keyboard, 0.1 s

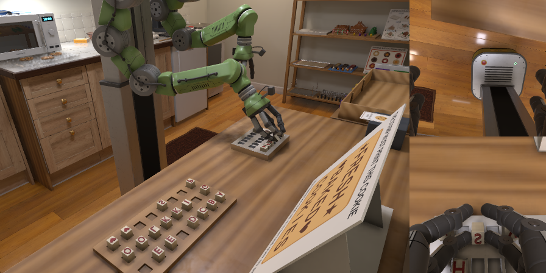R 233 436 866, 57 71 -42, -59 0 -81, 8, tips 18 -12 147, 18 12 147, -18 14 147, -18 -15 147. L 158 359 1226, 0 100 0, -46 0 -89, 126, tips 18 74 147, 18 -74 147, -18 -74 147, -18 74 147. Base. Camera 486, -1 46 89, 100 2 0

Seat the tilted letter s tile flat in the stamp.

R> x8 thumb 0 2 0 index 0 -2 0
